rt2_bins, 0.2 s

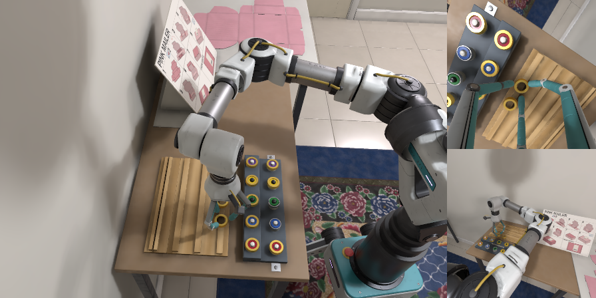R 580 -48 40, 0 0 -100, 99 -17 0, 36, tips 0 -26 199, 21 12 199, -20 12 198. Camera 651 394 907, -10 -61 -79, -99 14 2

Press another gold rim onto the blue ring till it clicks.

0 127 128 122 128 128 128 188 128 128 128 129 128 129 126 129 128
